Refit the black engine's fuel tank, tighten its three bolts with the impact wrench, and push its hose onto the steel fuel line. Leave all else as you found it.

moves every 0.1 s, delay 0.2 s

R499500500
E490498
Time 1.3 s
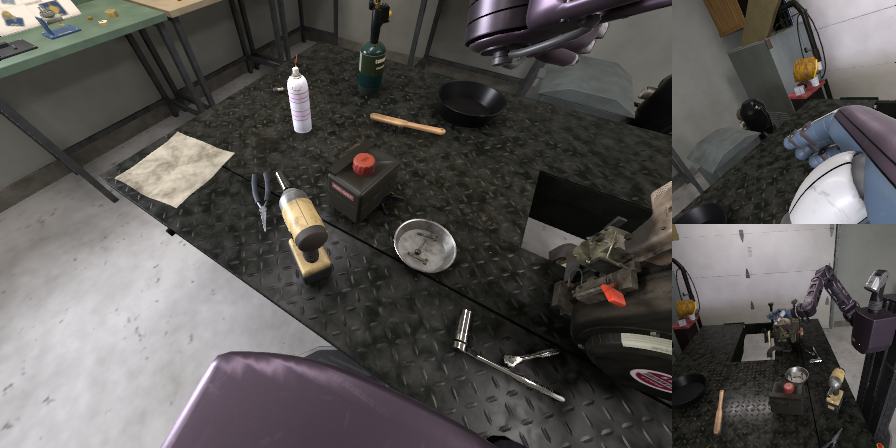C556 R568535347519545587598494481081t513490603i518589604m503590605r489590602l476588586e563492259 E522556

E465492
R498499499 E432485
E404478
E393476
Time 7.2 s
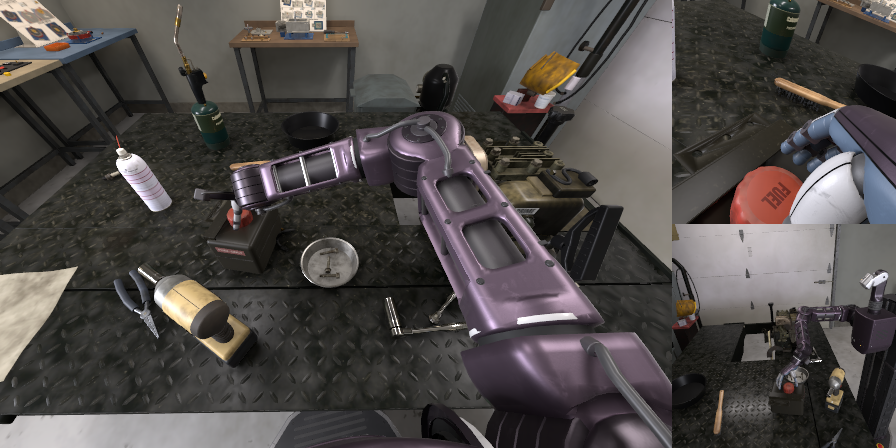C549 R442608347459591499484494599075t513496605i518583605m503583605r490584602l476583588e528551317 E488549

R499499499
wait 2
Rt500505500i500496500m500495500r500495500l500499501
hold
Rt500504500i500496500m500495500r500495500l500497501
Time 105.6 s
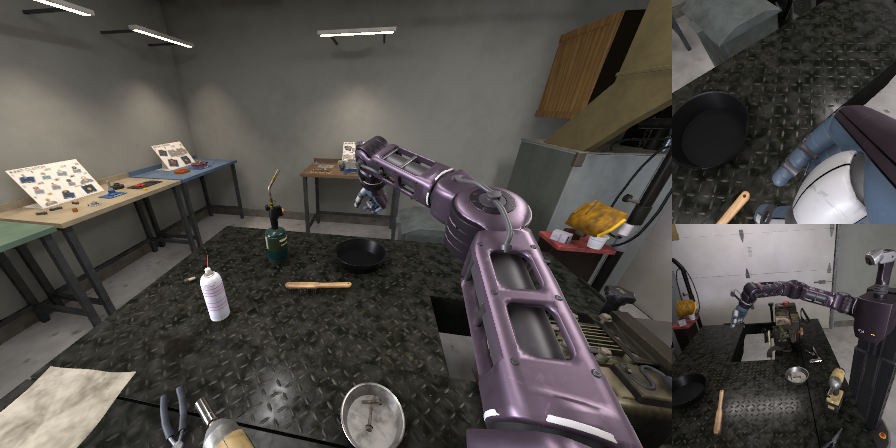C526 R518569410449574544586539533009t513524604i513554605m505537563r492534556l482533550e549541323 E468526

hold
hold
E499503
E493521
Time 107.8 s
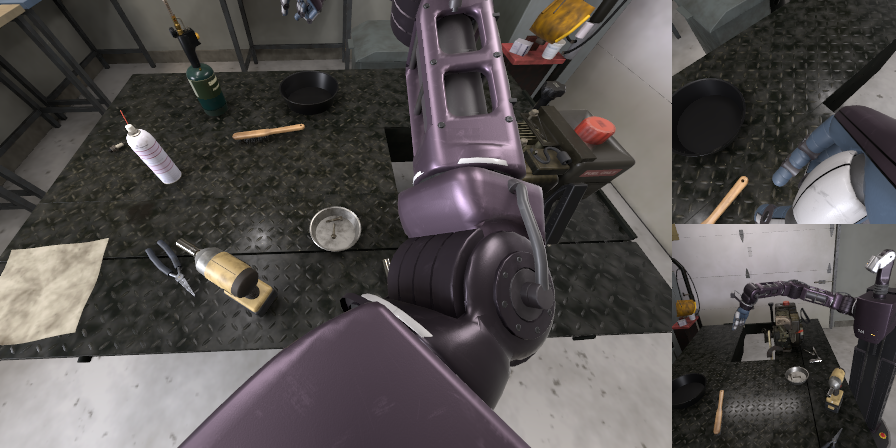C559 R475558409440574530578545544009t513524604i513554605m505537563r492534556l482533550e526527333 E456559

R480521465483511507500e494496498
R484524467483511506500e496500500
R487527468484511506500e499505503
R490529469484512505500
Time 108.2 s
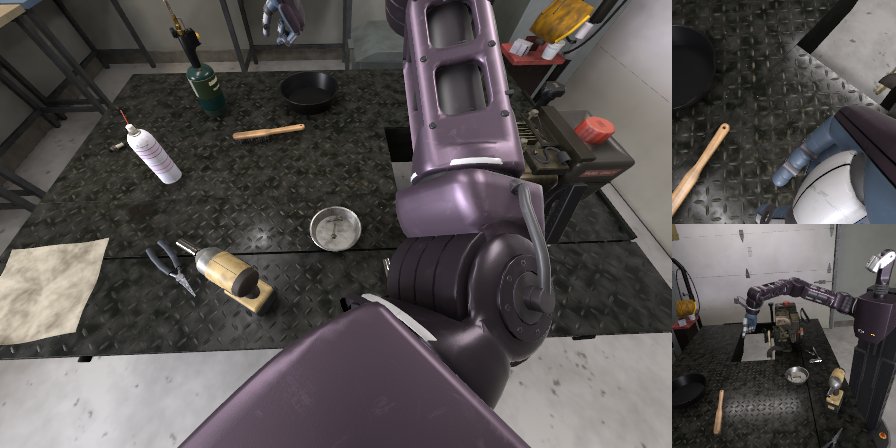C559 R466564396437574523577559523009t513524604i513554605m505537563r492534556l482533550e523524332 E456559

R493532469484512505500
R495534470483512504500
R497537471483512503500
R500538472483512503500
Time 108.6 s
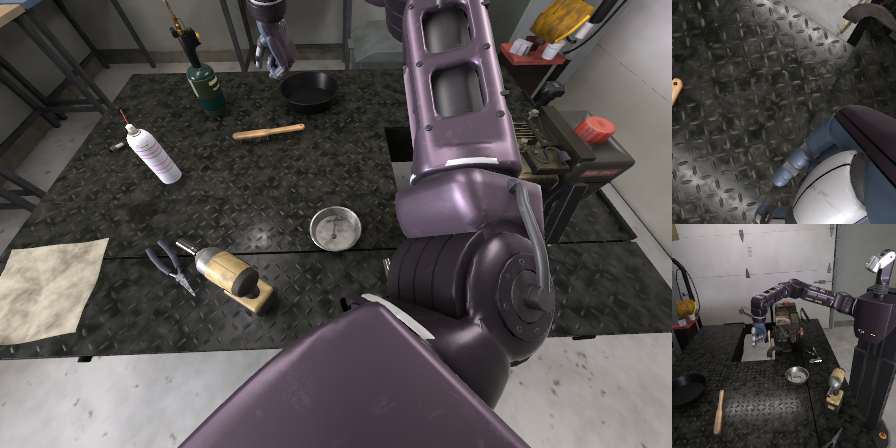C559 R462575384435574518574567498009t513524604i513554605m505537563r492534556l482533550e524526333 E456559

R503539472484513502500
R506540473484513502500
R508540474484513501500
R510541475484513501500
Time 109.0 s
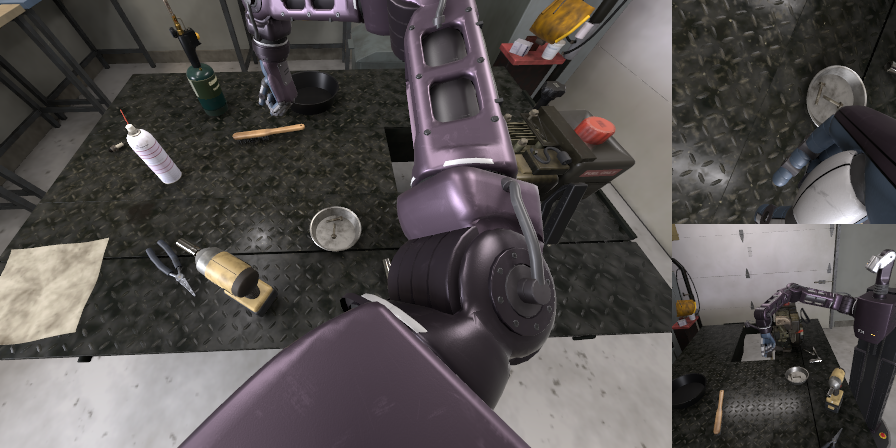C559 R461590373434574512569566470009t513524604i513554605m505537563r492534556l482533550e527533335 E456559

R513541477484513500500
R516542477484513500500
R520542478484513500500
R522542478484513499500
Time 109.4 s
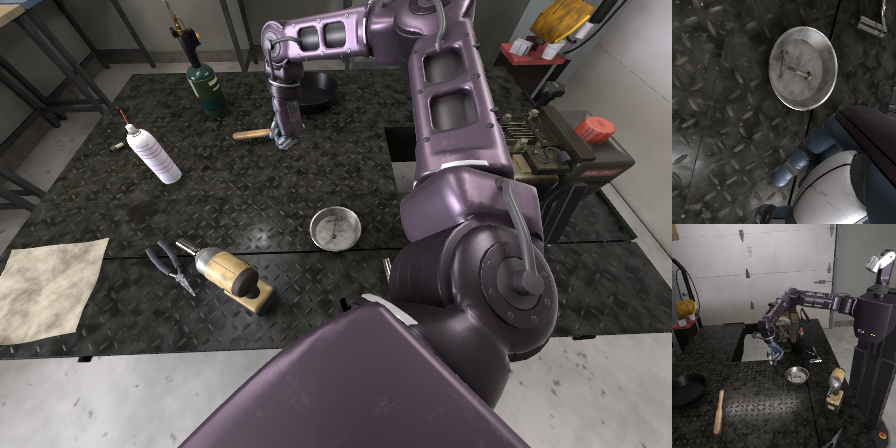C559 R466608363435576507559556442009t513524604i513554605m505537563r492534556l482533550e532543337 E456559

R526542479484514499500
R528542480484514498500
R531541481485514498500
R534539482485514498500
